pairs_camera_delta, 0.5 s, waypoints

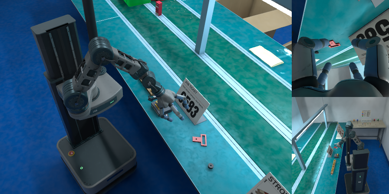R 173 85 1376, 61 66 45, 76 -64 -11, 87, tips 0 -53 157, 53 0 157, 0 53 158, -53 0 157. Base. Camera 1935, 0 -69 -72

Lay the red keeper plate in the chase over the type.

position x=+0 y=+0 z=+0 thumb thumb_x=+0 thumb_y=+0 thumb_z=+0 index index_x=+1 index_y=+0 index_z=+0 middle middle_x=+0 middle_y=+0 middle_z=-1 ring ring_x=-1 ring_y=+0 ring_z=+0 | base forward=+134 left=-2 turn_left=-1.8
